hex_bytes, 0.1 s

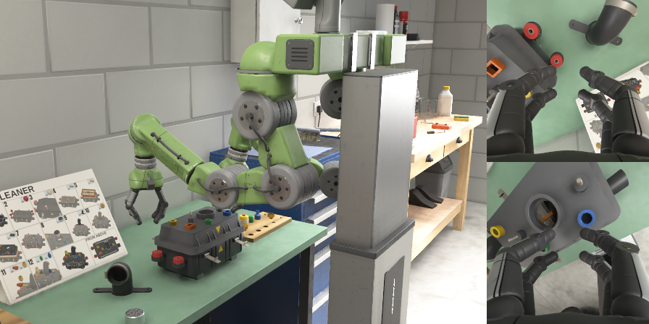R -55 510 1606, -25 97 0, 91 23 35, 32, tips 19 -24 146, 18 24 146, -18 24 146, -18 -23 146. L -269 508 1489, -2 100 6, -95 0 -30, 30, tips 18 23 147, 18 -23 147, -18 -24 147, -18 24 147. Base. Camera 1480, 0 23 97, 100 -1 0

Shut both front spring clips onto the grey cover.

7D18567F480D8029B0CD98008108008007F18008007F180080080E80080F7407EA7FF7D778ED5F8007EC8008008178008008168008007EA800800800800
